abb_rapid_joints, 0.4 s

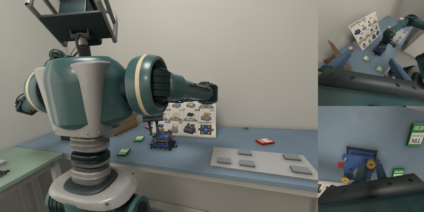R joints 75 27 -89 110 -104 88 -120, 385 -58 91, 0 1 -100, -37 93 0, 25. L joints 35 69 18 133 -65 85 -5, 330 230 428, 48 -67 -56, -85 -51 -12, 110. Torso joints 487. Base. Camera -403 -414 419, 91 36 -20, 35 -93 -8
T_ROB_R: MoveAbsJ [75.4,27.4,-89.2,109.5,-104.2,88.5,-119.8], vmax, fine, tool0;
T_ROB_R: g_MoveTo 24.8;
T_ROB_L: MoveAbsJ [34.8,69.0,18.3,132.8,-65.3,85.0,-4.6], vmax, fine, tool0;
T_ROB_L: g_MoveTo 110.0;
Set_torso [486.7];
Set_base [0.0,0.0,0.0];

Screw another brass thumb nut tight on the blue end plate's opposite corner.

T_ROB_R: MoveAbsJ [71.6,27.2,-85.3,109.4,-106.6,91.6,-68.2], vmax, fine, tool0;
T_ROB_R: g_MoveTo 15.3;
T_ROB_L: MoveAbsJ [34.9,69.0,18.2,132.7,-65.2,85.0,-4.6], vmax, fine, tool0;
